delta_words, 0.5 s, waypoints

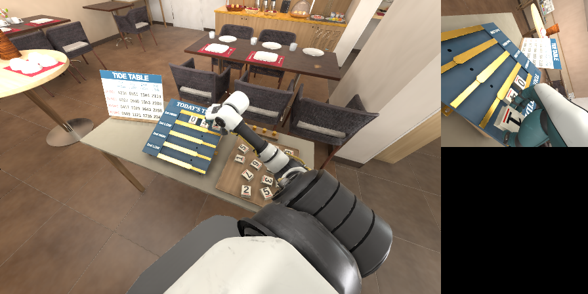R -11 506 550, 15 91 40, -94 1 34, 35, tips 15 20 124, 24 69 125, 7 70 125, -10 43 56, -22 42 50. Base. Head -40 50. Camera 674, 1 78 62, 100 -2 0

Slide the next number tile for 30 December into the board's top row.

R left 1 down 6 away 5 tipaway 1 cw 2 close 15t502519496i499490497m499491497r500500500l501500500 B500500500 E501500
